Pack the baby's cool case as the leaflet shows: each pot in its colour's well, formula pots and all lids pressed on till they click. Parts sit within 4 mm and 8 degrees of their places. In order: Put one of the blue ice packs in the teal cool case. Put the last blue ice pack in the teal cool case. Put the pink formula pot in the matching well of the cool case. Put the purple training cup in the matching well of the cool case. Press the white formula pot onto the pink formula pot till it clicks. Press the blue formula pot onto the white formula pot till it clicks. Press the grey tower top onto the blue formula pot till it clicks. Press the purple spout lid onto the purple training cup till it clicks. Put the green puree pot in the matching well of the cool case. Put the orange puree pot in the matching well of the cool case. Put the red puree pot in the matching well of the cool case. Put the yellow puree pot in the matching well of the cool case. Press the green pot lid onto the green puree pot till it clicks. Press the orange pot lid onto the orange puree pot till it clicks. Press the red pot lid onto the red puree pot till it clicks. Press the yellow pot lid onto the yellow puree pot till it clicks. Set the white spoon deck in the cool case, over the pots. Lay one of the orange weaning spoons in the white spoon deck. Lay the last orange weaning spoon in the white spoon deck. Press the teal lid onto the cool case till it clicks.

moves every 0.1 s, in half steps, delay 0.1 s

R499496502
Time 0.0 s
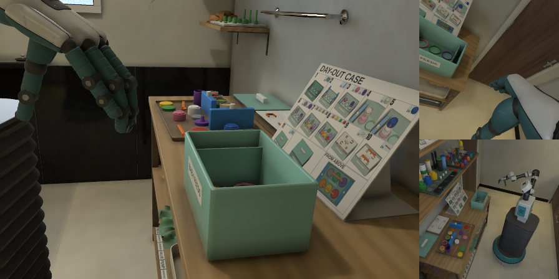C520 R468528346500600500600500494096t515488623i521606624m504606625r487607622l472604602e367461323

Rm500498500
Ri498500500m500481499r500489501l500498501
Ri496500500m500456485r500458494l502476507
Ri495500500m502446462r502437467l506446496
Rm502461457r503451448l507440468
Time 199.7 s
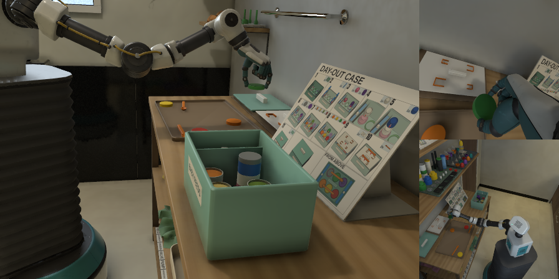C520 R547558553502600507597500477033t515514624i515579625m506545562r490542556l478542551e449540540

B500498497
B500493487
B500485472
B500478457
B500471445
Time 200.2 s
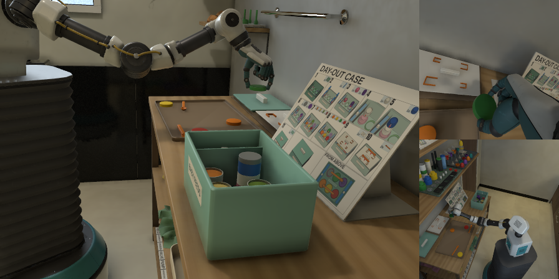C520 R548557544503600507596499473033t515514624i515579625m506545562r490542556l478542551e450540533

B499466436
B499462429
B499461425
B498461425
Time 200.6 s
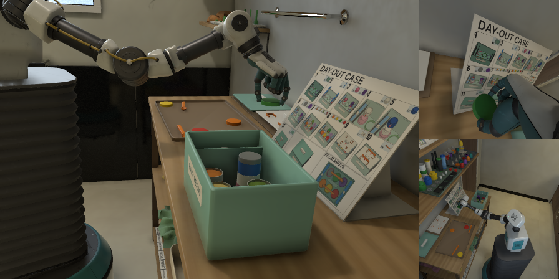C520 R551558494503600507590500456033t515514624i515579625m506545562r490542556l478542551e451540503

B498463430
B499467436
B499472445
B500478457
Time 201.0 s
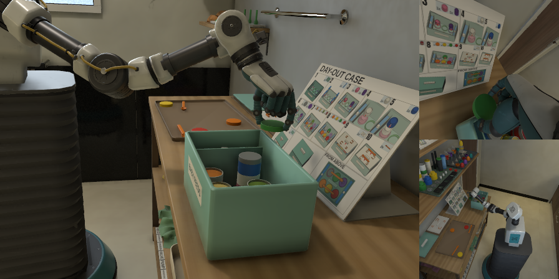C520 R541558439505600506579500439033t515514624i515579625m506545562r490542556l478542551e446540468

Rt500518497r500501500 B500485471
B500493485
hold
hold
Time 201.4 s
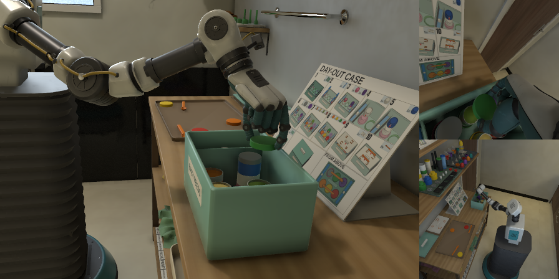C520 R533558416505600506573500432033t514514624i515579625m506545562r490543556l478542551e441540454

hold
hold
hold
hold
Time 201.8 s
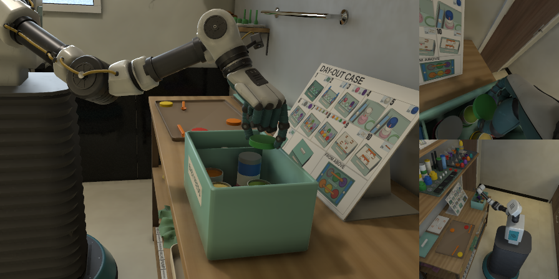C520 R533558417505600505573500432033t514514624i515579625m506545562r490543556l478542551e441540454

hold
hold
hold
hold
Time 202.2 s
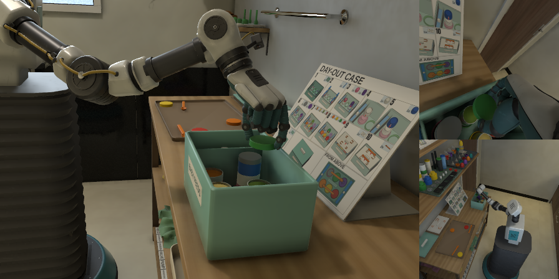C520 R533558416505600505573500432033t514514624i515579625m506545562r490543556l478542551e441540454

R495522504496500495500t502518498
R491550505493500489500
R491572505490500488500
R493572504490500488500
